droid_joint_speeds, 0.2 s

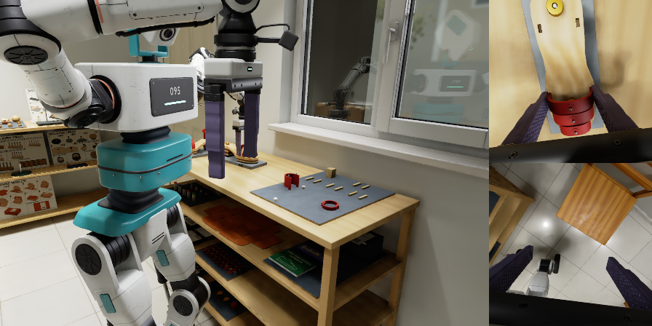R joints 128 49 -109 93 -65 99 -138, 459 -277 319, 0 0 -100, 0 -100 0, 128. L joints 45 124 -99 83 -52 51 102, 56 718 63, 0 0 -100, 35 94 0, 73. Torso joints 370. Base. Camera 687 -775 472, -37 89 -28, 92 39 1

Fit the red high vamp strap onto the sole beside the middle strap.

[0.00, 0.00, 0.00, 0.00, 0.00, 0.00, 0.00, 0.00, 0.02, -0.06, -0.06, -0.03, 0.01, -0.06, -0.01, 0.50, 0.000, 0.000, 0.000, 0.00]
